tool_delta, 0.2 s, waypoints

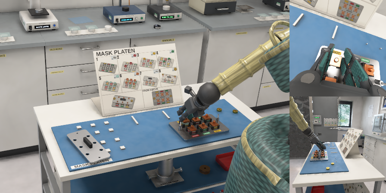R 228 890 1566, -28 76 58, 90 0 43, 29. Camera 963, 3 46 89, 100 -6 0

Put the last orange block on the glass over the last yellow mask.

R497500503500500500491
